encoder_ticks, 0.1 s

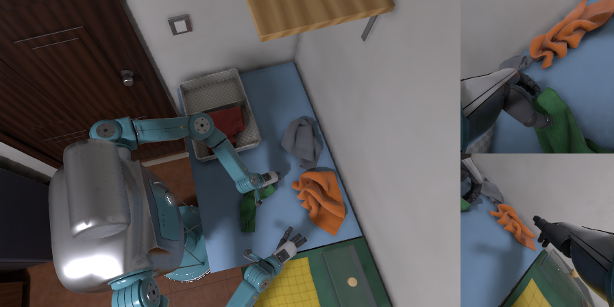R joints 17 46 -33 108 16 -37 35, 520 -243 903, 36 10 -93, 89 24 38, 0, tips 64 96 80, 23 81 105, 5 85 111. L joints 76 4 -115 68 39 -63 106, 543 31 822, 0 0 -100, -97 -24 0, 62, tips 15 -8 124, 21 -85 125, 4 -85 125. Torso joints 369. Base. Camera 358 -256 2044, 5 37 -93, 95 -32 -7
2245,2572,1674,3276,2225,1622,2447,0,64,96,80,23,81,105,5,85,111,2916,2094,740,2824,2488,1329,3252,62,15,-8,124,21,-85,125,4,-85,125,369,0,0,2048

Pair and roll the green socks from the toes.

2246,2572,1674,3276,2226,1622,2447,0,64,96,80,23,81,105,4,85,111,2913,2093,740,2819,2486,1332,3252,62,15,-8,124,21,-85,125,4,-86,125,369,0,0,2048
